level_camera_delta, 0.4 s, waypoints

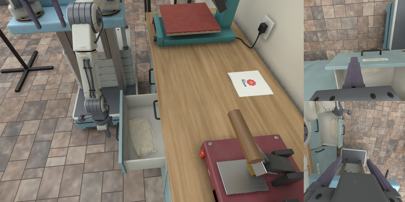R -379 346 636, 0 100 0, -100 0 -9, 80. L -222 780 407, 0 100 -1, -13 0 99, 0. Camera 1465, -2 79 62, 100 2 0

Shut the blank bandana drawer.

R500500500 L530580500502504484500
